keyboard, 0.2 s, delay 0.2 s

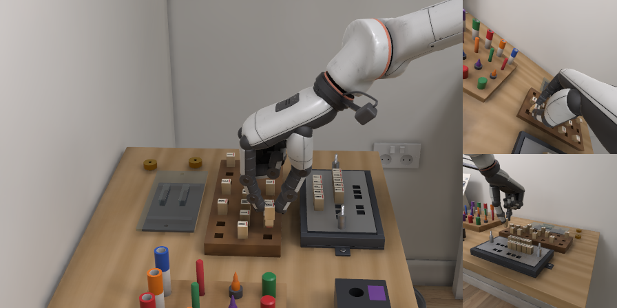R 52 553 947, -6 100 2, -99 -6 10, 1, tips 21 50 177, 22 82 178, 9 62 95, -14 58 84, -30 58 75. Base. Camera 642, -1 44 90, 100 2 0

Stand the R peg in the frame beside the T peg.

> d33 r2 w23 x1 middle 0 1 -2 ring 0 1 0
